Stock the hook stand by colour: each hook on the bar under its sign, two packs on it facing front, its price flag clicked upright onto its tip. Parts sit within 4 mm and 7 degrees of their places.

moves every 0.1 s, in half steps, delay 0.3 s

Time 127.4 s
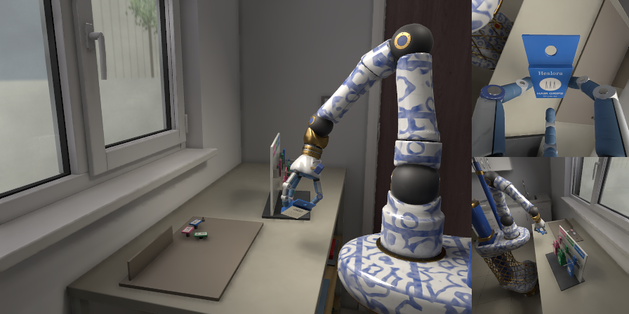C512 R545596521465590474411478540065t500462647i533519647m461522647e610486494

R561502575484536500500
R560502576485536502500
R558502577486536504500
R556504578486538504500
R554506579485538506500e546530538
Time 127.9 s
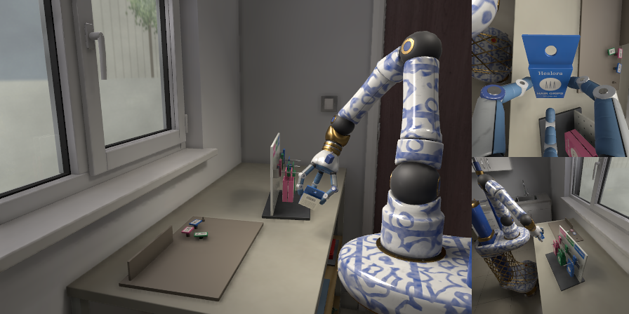C512 R562596540455585473430485570065t500462647i533519647m461522647e620489503

R553506580486536508500e549534539
R551504581486536508500e546534538
R548506583487536510500
R545508583486536511500
R542508582487536513500
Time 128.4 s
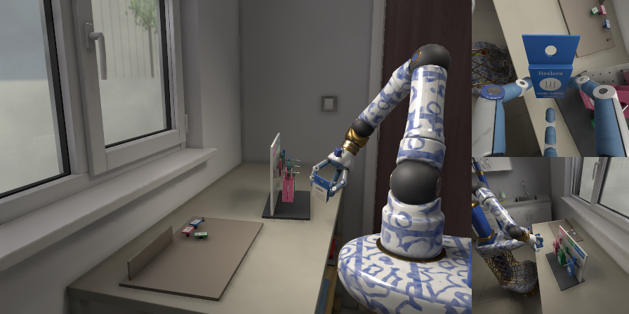C512 R576597561443579479457493590065t500462647i533519647m461522647e632497513

R539508584487534513500
R534510584485534514500
R531512587484534516500
R525512588484534516500
R518512589484534516500
